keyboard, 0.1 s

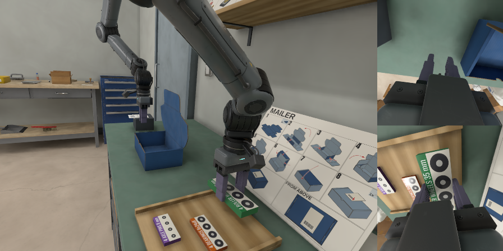R 130 315 463, 0 100 -1, 89 0 45, 51. L -215 284 1005, 0 100 -1, 40 -1 -92, 28. Base. Camera 395, 2 29 96, 100 -6 0

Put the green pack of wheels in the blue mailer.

R> a23 r7 w16 x11
